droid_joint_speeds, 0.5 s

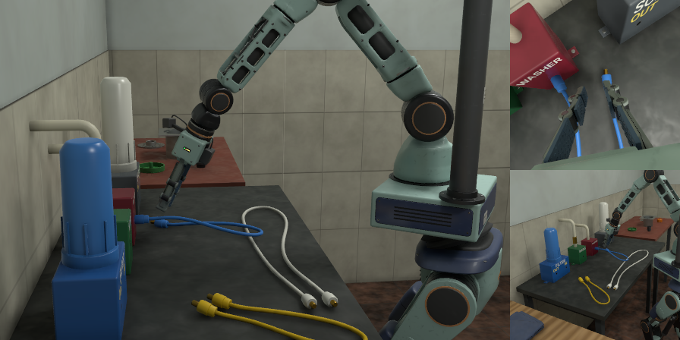R joints -18 33 7 108 -30 15 33, 585 218 921, 43 11 -90, 28 -96 2, 32. Torso joints 362. Base. Camera -274 1444 1345, 44 -87 -23, -89 -45 1

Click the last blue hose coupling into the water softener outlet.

[-0.30, 0.05, -0.40, 0.09, -0.03, -0.26, 0.33, 0.77, 0.000, 0.000, 0.000, 0.000]
